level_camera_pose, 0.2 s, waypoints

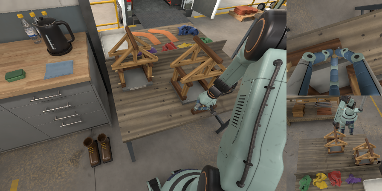R 338 692 433, -15 98 9, -87 -17 46, 7, tips 0 -12 147, 10 5 147, -10 6 147. Base. Head -17 53. Camera 1526, 0 80 61, 100 0 0
R585673358485598509413483546007t500500500i500500500m500500500 B500500500 E500500

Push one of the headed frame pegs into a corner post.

R584672358485598509413483546002t500516491i480489486m520488486
